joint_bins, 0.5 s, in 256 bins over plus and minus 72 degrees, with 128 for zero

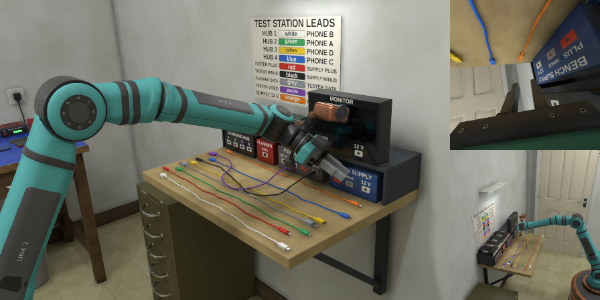R joints 6 25 86 -63 58 94, 944 -256 87, 29 -78 -55, 94 35 0, 24. Camera 67 -878 535, 59 74 -33, 77 -64 -7

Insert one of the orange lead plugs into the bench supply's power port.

129 129 129 126 127 130 57
